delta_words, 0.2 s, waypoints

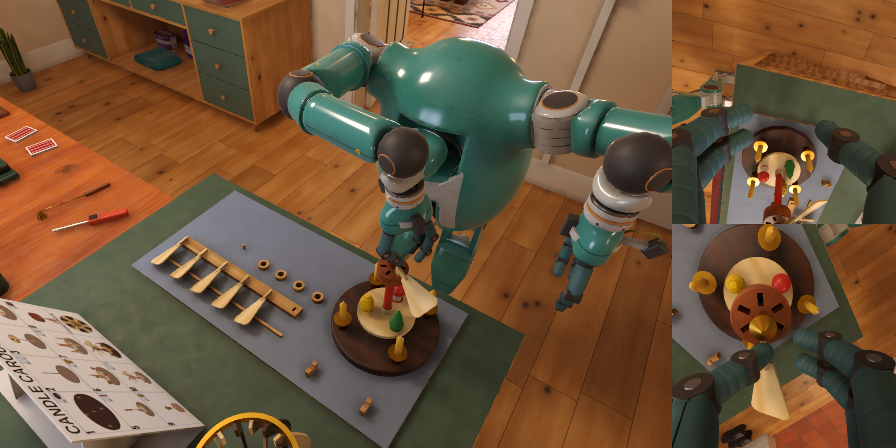R 131 593 534, 15 99 6, 90 -16 41, 16, tips 0 -17 146, 12 16 147, -12 16 147. L 358 544 426, 0 100 0, -43 0 -90, 50, tips 0 34 145, 12 -33 147, -12 -33 147. Base. Camera 850, 0 69 72, 100 0 0

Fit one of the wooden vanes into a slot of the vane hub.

R right 1 down 8 near 2 tipaway 0 open 1t500500500i500500500m500500500 L right 0 open 1t500500500i500499500m500499500 B500500500
